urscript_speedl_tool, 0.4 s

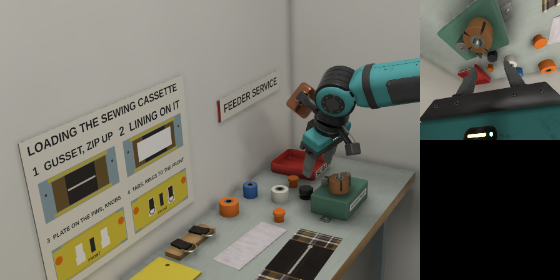R 212 557 1192, -12 91 40, -77 17 -61, 59. Camera 661, -3 37 93, 100 7 0

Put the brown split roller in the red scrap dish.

speedl(in_tool([0.048, 0.000, -0.072, 0.29, -0.34, 0.58]), a=5)
rq_move(118)
